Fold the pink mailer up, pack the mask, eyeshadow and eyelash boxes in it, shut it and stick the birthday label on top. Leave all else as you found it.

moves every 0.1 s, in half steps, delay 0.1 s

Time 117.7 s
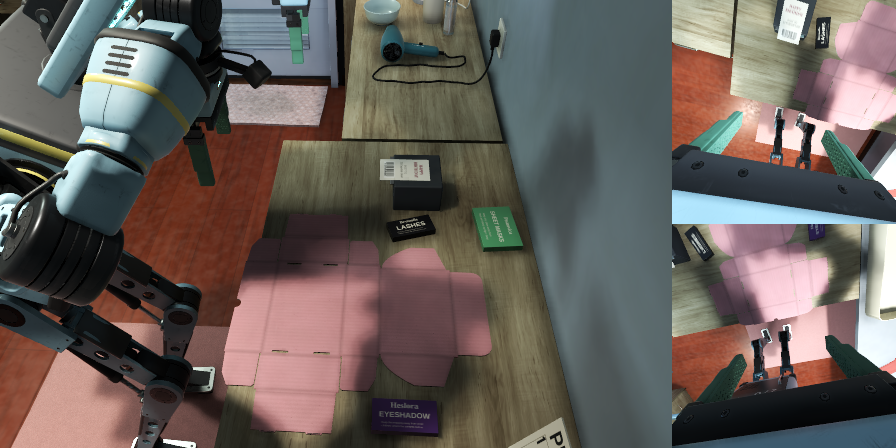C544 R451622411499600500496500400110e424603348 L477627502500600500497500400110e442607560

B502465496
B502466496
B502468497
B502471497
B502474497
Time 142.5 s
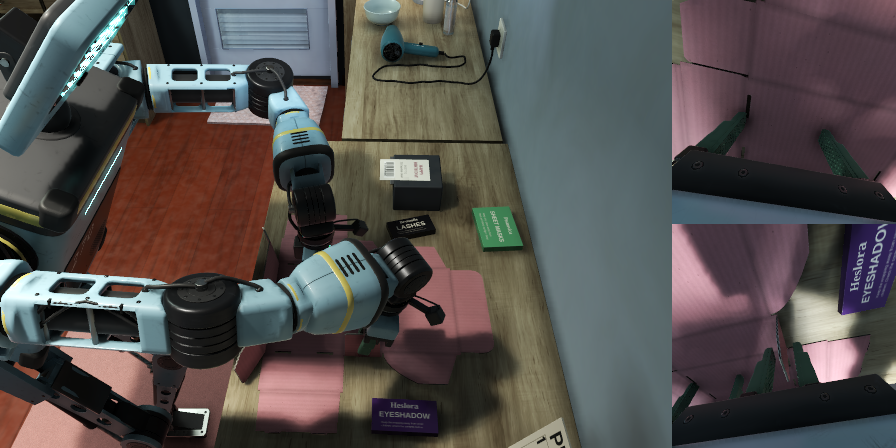C544 R504715396472596502496500400026e453645360 L483725441500600501496501400101e458652511

hold
hold
R502502499500500500474
R503502501
R505502502500498500500
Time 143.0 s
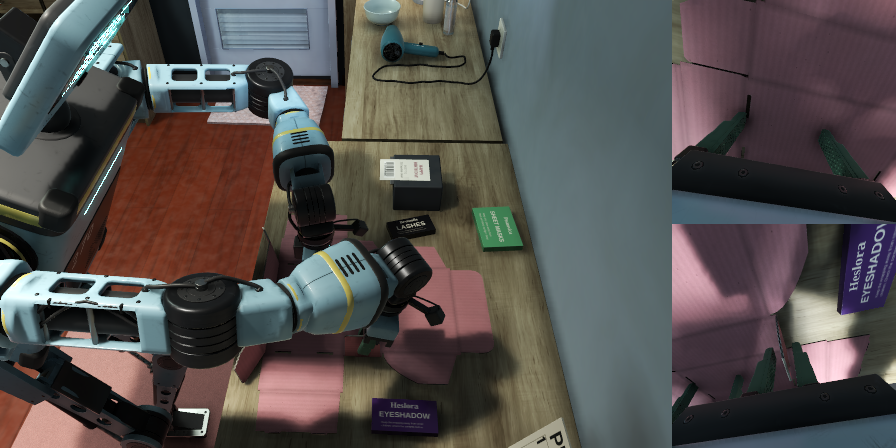C544 R504715396472596501496500400010e453645360 L483725441500600501496501400101e458652511

hold
R504502498499500498500
R497498497499500487500
R488492497498500477500
R479490498499500470500
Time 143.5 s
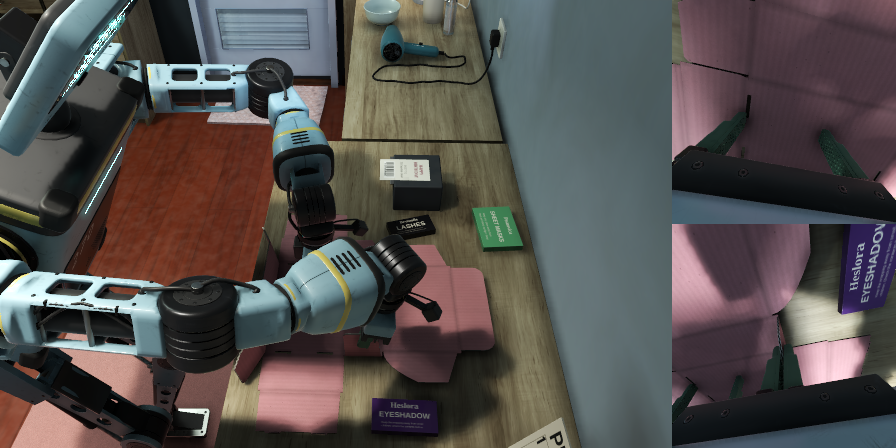C544 R503714397482598501496500400002e451641353 L483725441500600501495501400101e458652511

R475490498499500470500e480450432
R469492499499498470500
R468496502499498470500
R464500503499498470500
R462504504497496470500
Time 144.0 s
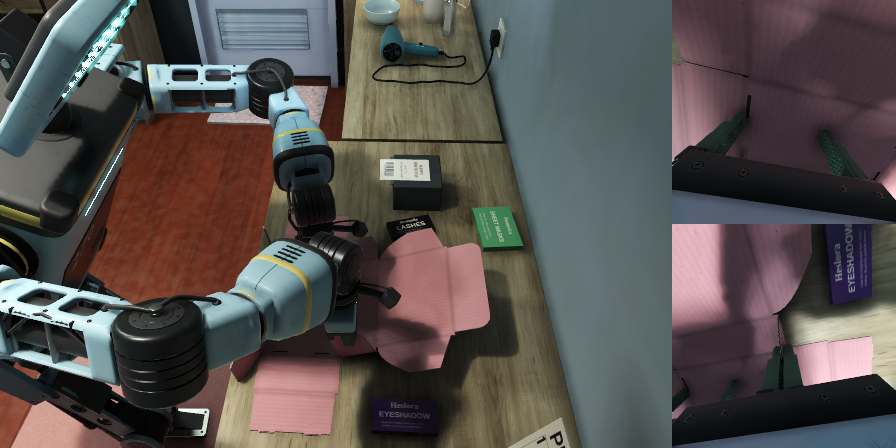C544 R496712396516599499495500400002e446629338 L483725441500600501494501400101e458652511

R462510504497496470500
R462516504498496472500
R460524505499496474500
R462530504499496474500
R466536502498496472500
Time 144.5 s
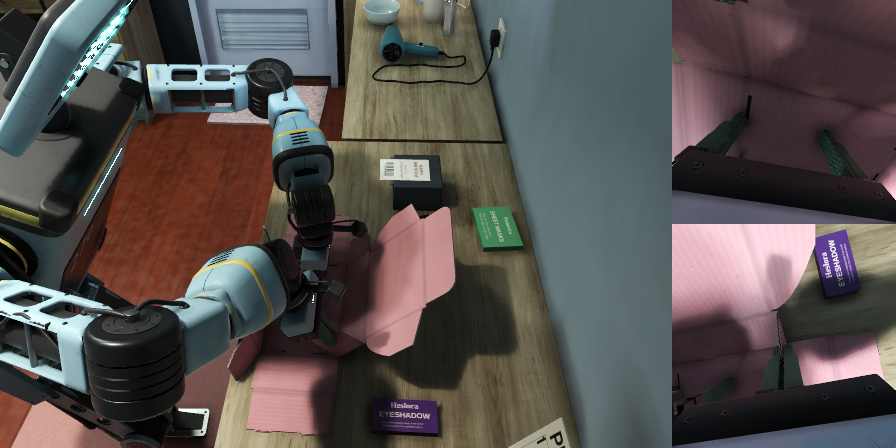C544 R489712396544590498495500400003e443626333 L483725441500600501494501400101e458652511

R470542501498496472500e508532507
R472548502499496478500
R475554503499496487500
R482550504498498496500
R495534503499498503500
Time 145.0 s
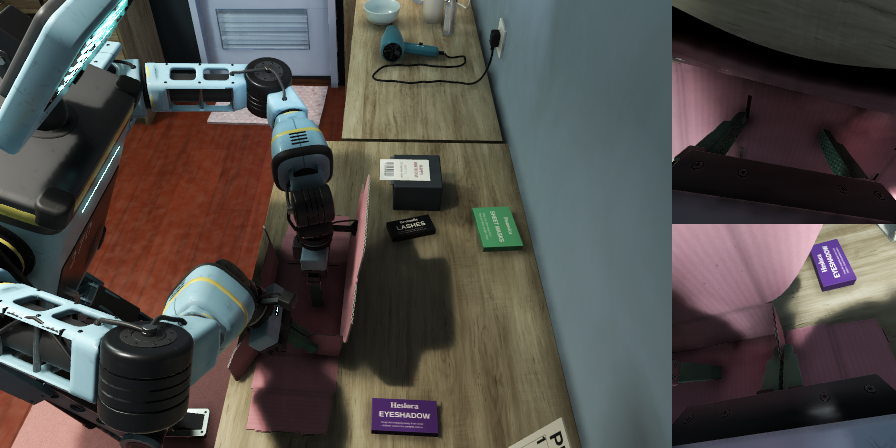C544 R481719397566575497496500400003e445634334 L483725441501600501494501400101e458651511

hold
hold
L501516502
R507516501 L495478504
R507518501 L490436507
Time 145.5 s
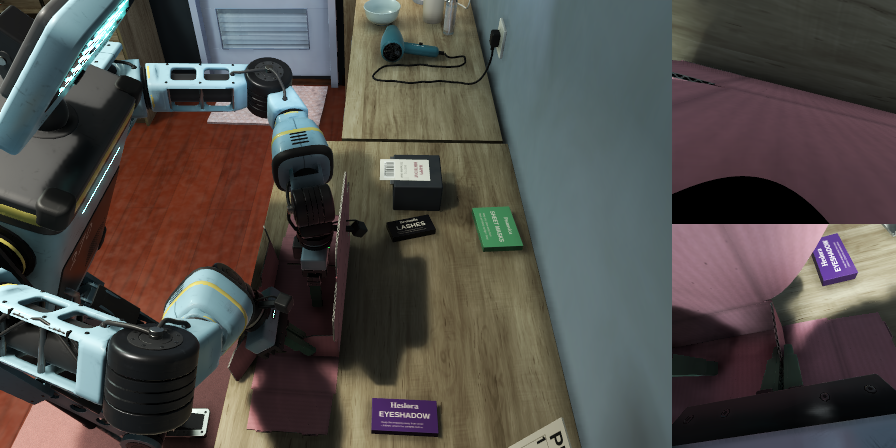C544 R481720397566575498497500400003e445635334 L482723441500600501494501400101e458651512

L488404508
L480404509500500500480
R499516498 L466426518499500498500
R499518498 L451452532497500499460
L434476544495502498470
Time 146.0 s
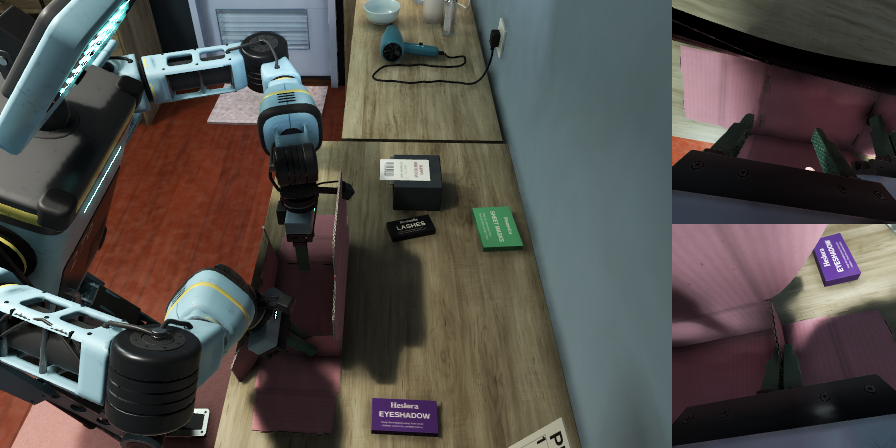C544 R481720397566575498497500400003e445635334 L474702446502600499495499400067e456640521

L423492553494502496460
L418502556496502495468e467494572
L417506554496502495462
L429516546496500495500
L447534538496500495500
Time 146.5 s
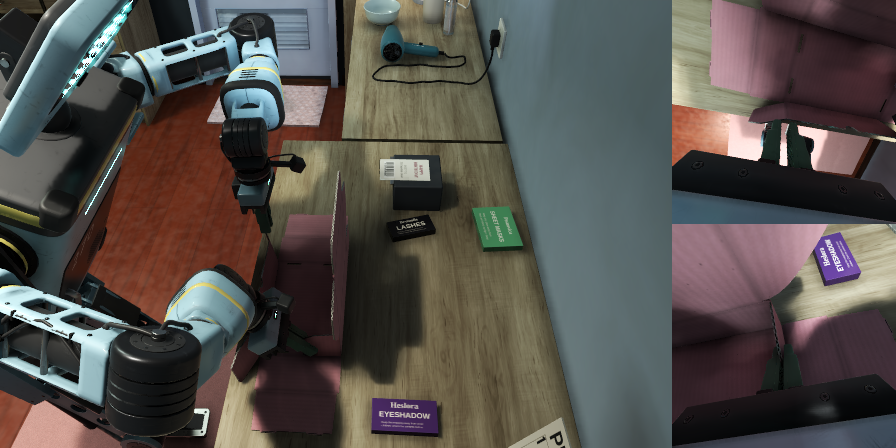C544 R481720397566575498497500400002e445636334 L453702460508599493493494400000e447639540

L472566521497500495500
L494584507499500494500
L503560501500500496500
hold
L502502499
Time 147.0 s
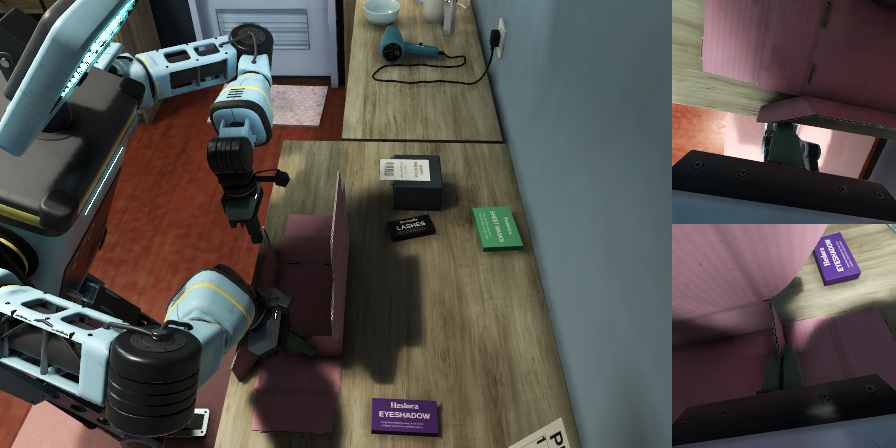C544 R481720397566575498497500400002e445636334 L449715463512599492493493401000e445648543

hold
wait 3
L504502500
hold
hold
hold
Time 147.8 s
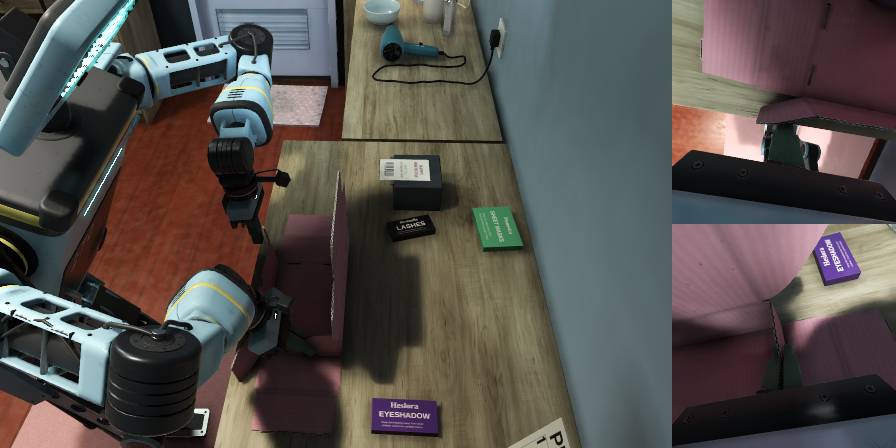C544 R481720397566575498497500400002e445636334 L449716463512599492493493401000e445648543

R502516499 L511522510500498496500
R502518499 L523540522499496494500e486512517
L542532529498498496500
R502520499 L558514526497500497500
L564502510492500502500
